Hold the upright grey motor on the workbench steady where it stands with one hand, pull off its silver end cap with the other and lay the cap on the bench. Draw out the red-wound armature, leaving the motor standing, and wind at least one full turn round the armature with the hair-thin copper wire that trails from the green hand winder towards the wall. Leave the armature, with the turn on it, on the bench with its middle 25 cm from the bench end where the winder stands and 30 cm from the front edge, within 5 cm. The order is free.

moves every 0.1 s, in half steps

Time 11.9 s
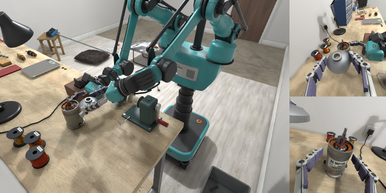C538 R420637398444531423419500559094e495543492 L447614381414549511512500599073e567537444

R573444561525488482471 L620542452499494498500
R580460535526484484500 L618544453499494498500
R582478497526478484460 L617544451501492497500
R578496454525472487500 L615544452
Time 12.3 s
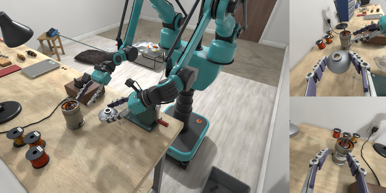C538 R432630405454547425415499552053e502526499 L467622373413549507508501600073e574536439

R569508425523470488474 L614546451502494499500
R558518405518470491500 L613550453500494500500
R547524400514472492495 L610556455500494500500
R537528399509472495500 L601568460499494498500
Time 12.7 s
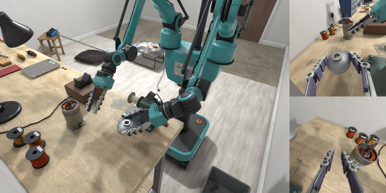C538 R442633391470558425407499537023e505528496 L486631365413549504504500600073e581538432

R529530401507474496497 L586582466
R524532401506476499500 L564598475
R522534400504476500496 L542604485
R522534400504476500500 L521584493
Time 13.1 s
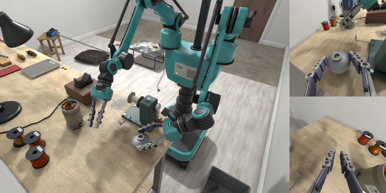C538 R447639373481562424403499523016e504538488 L498647360413550502503500600073e585548425

R521532403504478498500 L509556500
R516526419504482498500 L504530503
R513520439502486499500 L502514504
R508510464 L501506502500498500500
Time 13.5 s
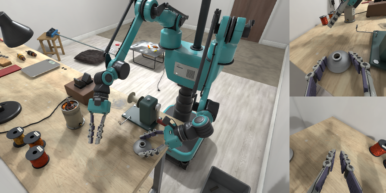C538 R449645358491564424401500512016e503551482 L499655359413550502503500600073e584554423

hold
R501498497500498500500
hold
hold
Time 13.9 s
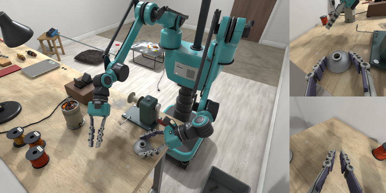C538 R450645356492564424400500510016e503553481 L499655359413550502502500600073e584555423

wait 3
R499498503
R497498504
hold
hold
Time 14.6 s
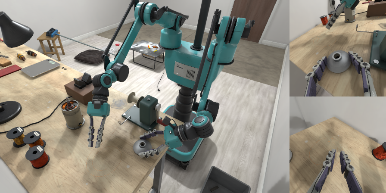C538 R450645356492564424400500510016e503553481 L499655359413550502502500600073e584555423

hold
R501502493 L503496501500500500523
R498510483500500500497 L504494500
R496520471 L504492500
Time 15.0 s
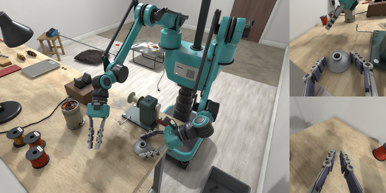C538 R449647354493565424400500510016e503555481 L500655359413550502502500600090e584555423

R494526463 L503488501
R495528464 L505474502
R497528472 L508458502
R499524485 L512432501499498498500
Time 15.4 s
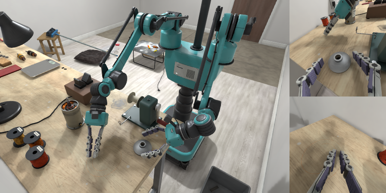C538 R448652348493565424400500510013e502565478 L501651359413550502502500600096e585552423

R502518495 L504416495501496497478
R502512499 L474426477501484493500
R501508502 L438450456502474490460
L409480440502464487473
